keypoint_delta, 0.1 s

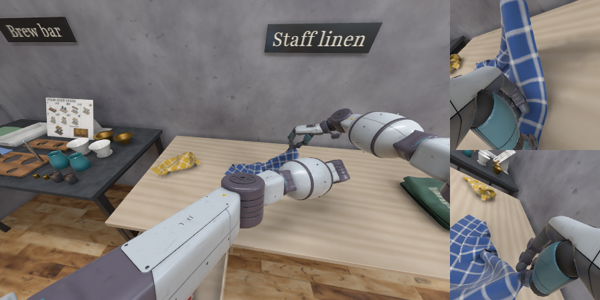R 390 475 700, -17 98 12, -79 -21 58, 0, tips 17 55 150, 32 67 154, 5 68 154. L 385 644 543, 0 100 -1, 62 -1 -78, 40, tips 21 -28 153, 30 -88 154, 6 -88 154. Base. Head 9 35. Camera 1464, 0 58 81, 100 0 0

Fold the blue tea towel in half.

R500500501t509530485i497478489m502489494 L501503500496500503501500496t501497500i500503500m500502500 B500500500
